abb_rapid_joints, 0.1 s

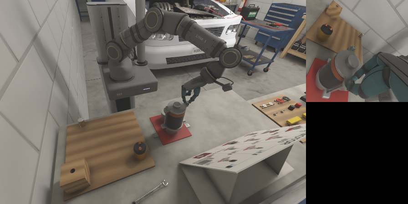R joints -46 47 -21 62 -6 104 144, 450 193 996, 0 0 -100, -44 -90 0, 0, tips 12 30 104, 13 47 106, 5 38 53. Torso joints 562. Base. Camera 799 -112 1379, -68 30 -67, 37 93 4
MoveAbsJ [-46.4,46.6,-21.1,62.1,-5.9,103.7,143.6], vmax, fine, tool0;
g_MoveTo 0.3;
Set_thumb [12.1,29.8,103.9];
Set_index [13.4,47.3,105.6];
Set_middle [5.2,38.0,53.0];
Set_torso [561.8];
Set_base [0.0,0.0,0.0];

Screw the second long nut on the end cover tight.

MoveAbsJ [-43.2,51.0,-21.7,54.7,0.6,110.4,152.3], vmax, fine, tool0;
g_MoveTo 0.0;
Set_thumb [14.4,41.5,100.4];
Set_index [15.6,33.9,100.8];
Set_middle [5.2,37.5,53.5];
Set_base [0.1,0.0,0.0];
